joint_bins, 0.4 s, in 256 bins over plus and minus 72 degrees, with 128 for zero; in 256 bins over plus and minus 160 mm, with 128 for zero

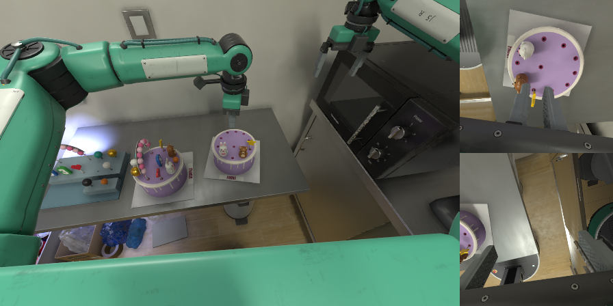R joints 103 51 -88 81 -83 103 -149, 653 -380 348, 0 1 -100, 0 -100 -1, 110. L joints 98 12 -94 91 97 -88 -21, 561 -45 242, 1 1 -100, 98 -17 1, 18. Torso joints 669. Base. Camera 131 -7 632, 61 -4 -79, -7 -100 0

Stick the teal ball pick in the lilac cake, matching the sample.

128 128 128 128 128 128 128 255 128 151 129 141 127 126 123 41 129 128 128 128
